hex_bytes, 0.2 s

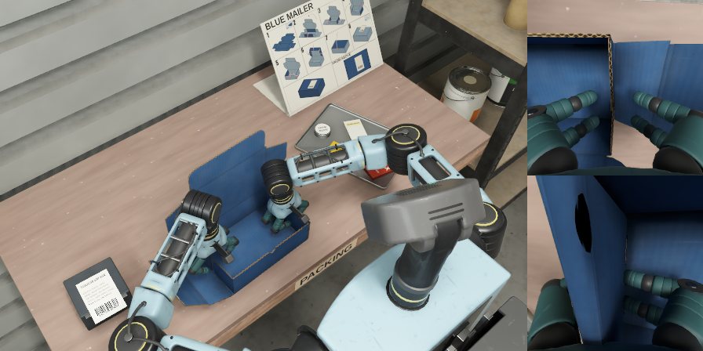R 69 1193 819, 17 98 14, -75 22 -63, 4, tips 19 -6 107, 19 15 105, -19 15 106, -19 -6 106. L -125 1129 652, 1 100 1, -76 1 -65, 41, tips 18 29 115, 19 -29 116, -19 -29 115, -19 29 116. Base. Camera 1193, 0 78 63, 100 0 0

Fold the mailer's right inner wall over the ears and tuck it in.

800800800800800800FFF8008008008008008008008008008008008008419876AE9377E577CB718027DD7E280081C7F38008157F98007EB7F9800800800
